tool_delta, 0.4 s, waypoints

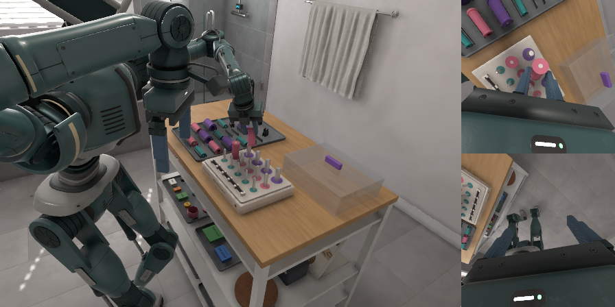R -89 283 463, 0 100 0, -18 0 -98, 110. L 94 485 925, 26 91 33, 95 -17 -26, 28. Base. Camera 662, 2 53 85, 100 -5 0

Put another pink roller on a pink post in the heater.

R500500500 L446472472500542535472 B500500500
